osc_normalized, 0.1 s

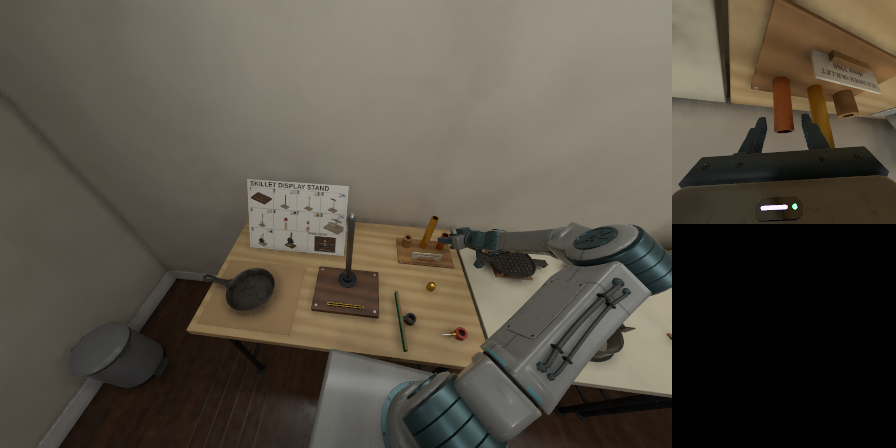R 700 -149 84, 61 39 -69, -54 84 0, 50. Base. Camera 2 167 792, 68 15 -71, 22 -98 0

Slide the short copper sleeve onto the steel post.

[0.021, 0.010, -0.021, 0.000, 0.000, 0.000, 0.10, 0.000, 0.000, 0.000]
